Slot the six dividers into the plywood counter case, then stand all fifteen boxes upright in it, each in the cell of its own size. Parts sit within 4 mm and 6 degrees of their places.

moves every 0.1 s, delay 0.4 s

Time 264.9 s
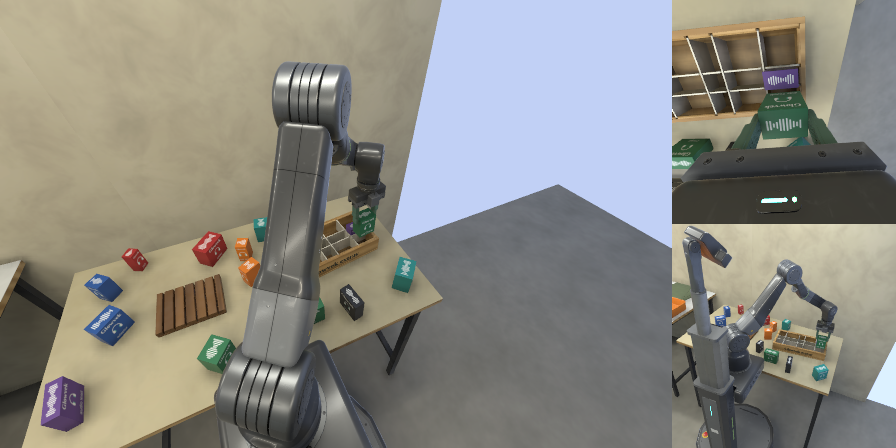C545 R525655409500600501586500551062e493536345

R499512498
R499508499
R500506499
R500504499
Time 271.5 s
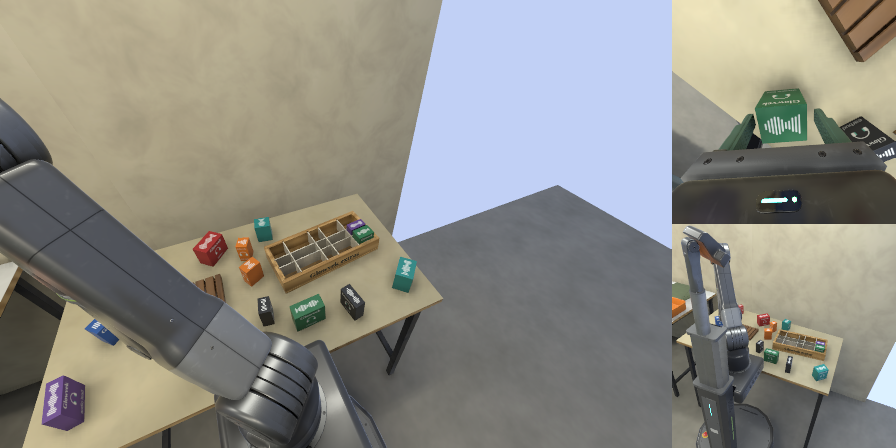C545 R425678310500600500525500597085e417528296

hold
hold
hold
hold
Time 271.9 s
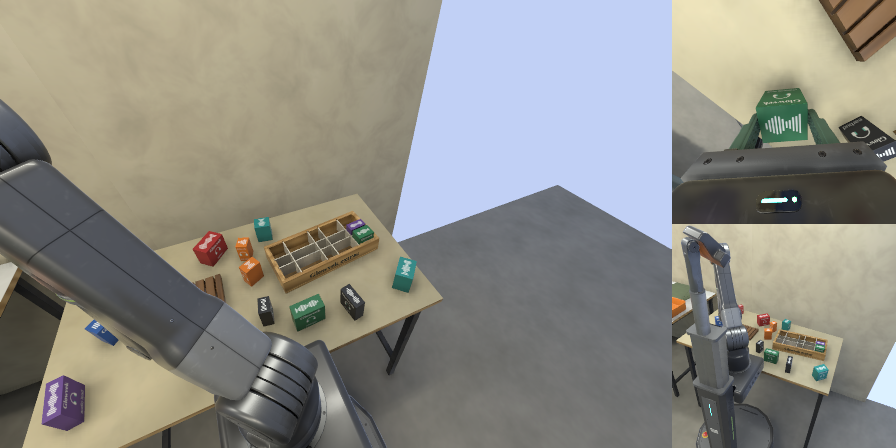C545 R425678310500600500525500597062e417528296

R501489500
R501476500
R501460500
R502450502
R510448512500501500500
R519454525500502500500
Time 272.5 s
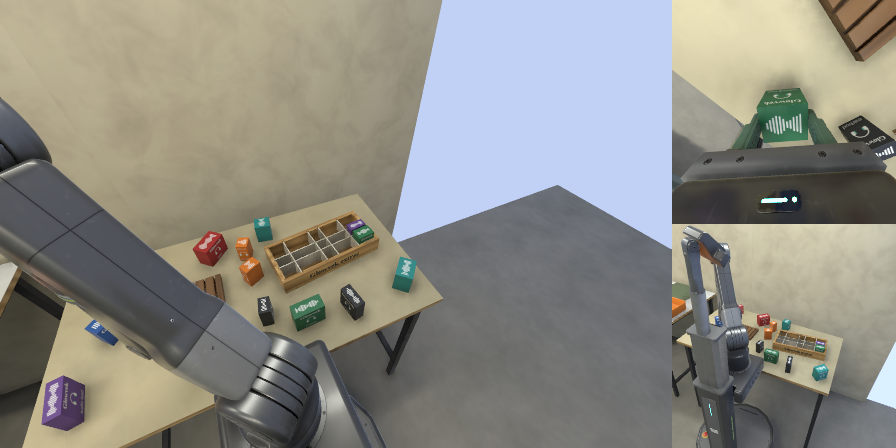C545 R426675310500600500525500597062e424523293

R528472539500505500500
R535489548500508500500
R538498553500510499500
R539500554501511499500
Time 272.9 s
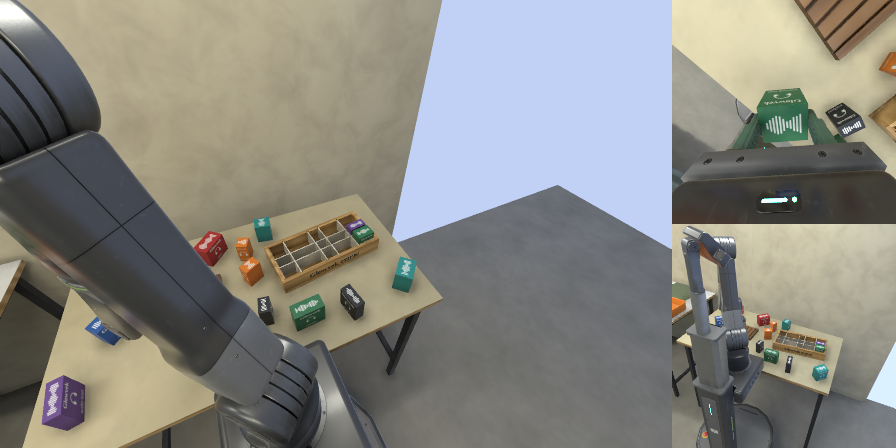C544 R428654314500600500526500597062e455510285

R540501554501511499500
R540501554501511499500
R540501554501511499500
R540501553501511499500
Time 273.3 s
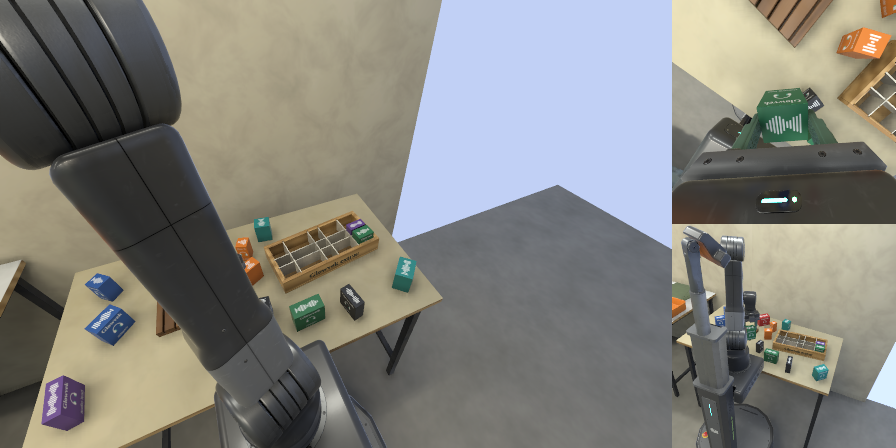C545 R444649336499600500539501592062e461510293

R540501553500511499500
R539501554500511500500
R539501554501512500500
R540501553501512499500
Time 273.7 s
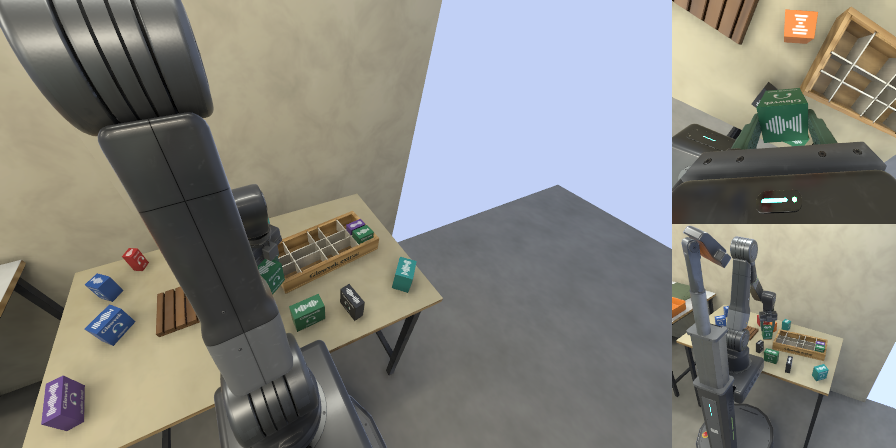C545 R459649356500600500552500585062e464513307

R540501552501511499500
R539502553501511499500
R539501553500511499500
R539501552500511500500
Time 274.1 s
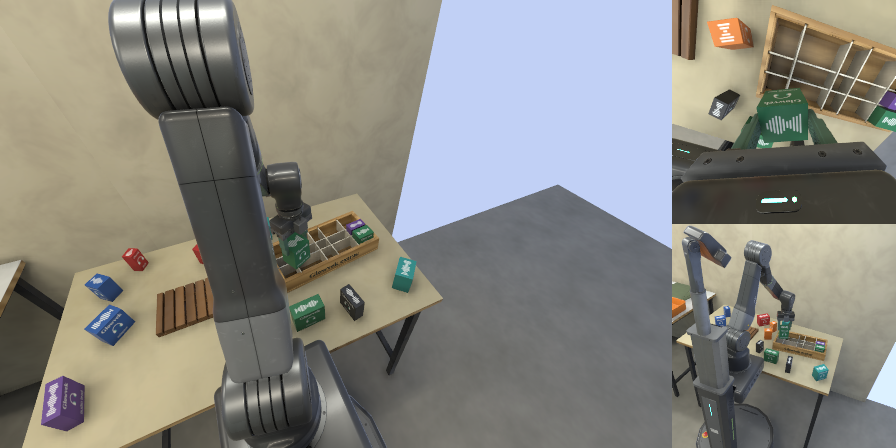C545 R475649379499600500566501575062e469519322

R538500551501511500500
R538500550501510499500
R536503548501508499500
R532507543501506500500
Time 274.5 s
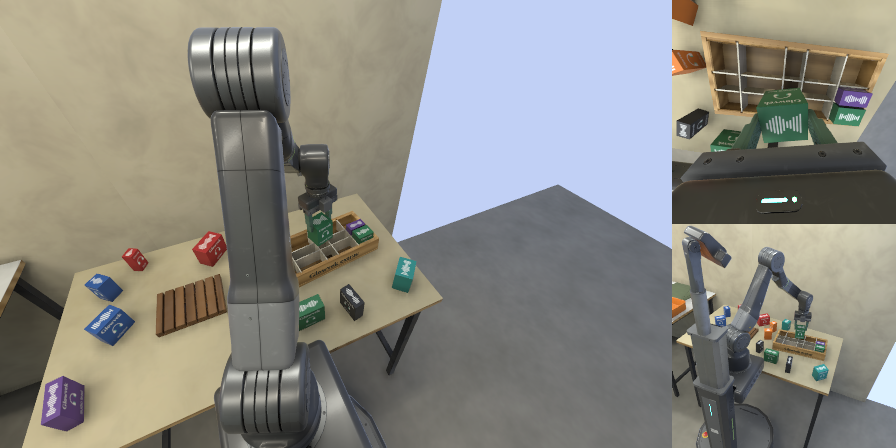C545 R492649402500600499577500564062e477528338

R522512530
R512514516
R504509506
hold
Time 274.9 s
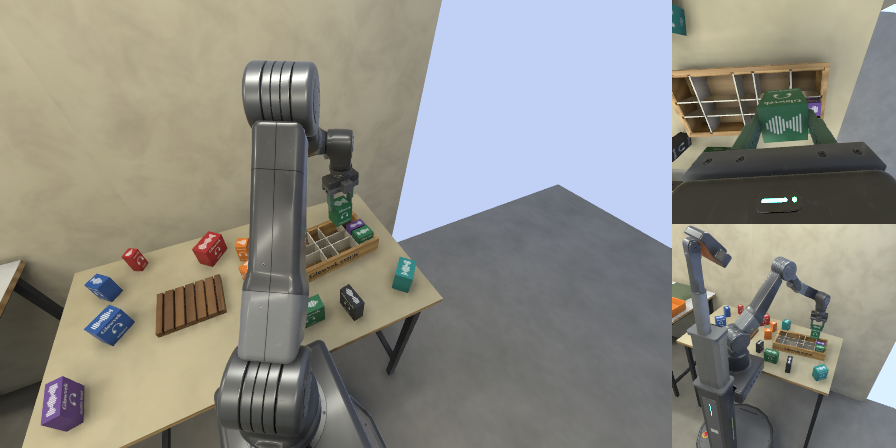C545 R508650423500600500585500553062e485541352

hold
hold
hold
hold
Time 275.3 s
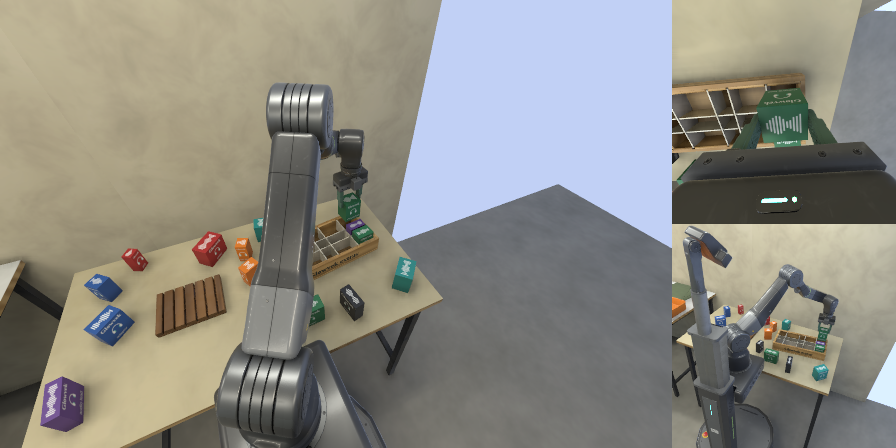C545 R513655430500600500586500552062e487546356

R499498497
hold
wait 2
R499504499
R499509499
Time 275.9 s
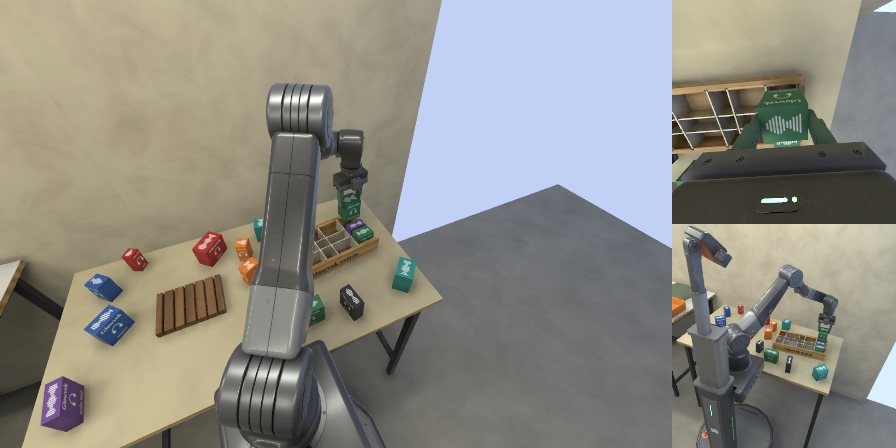C545 R513655430500600500586500552062e487546356

R500513499
R500514498
R500512498
R499508499
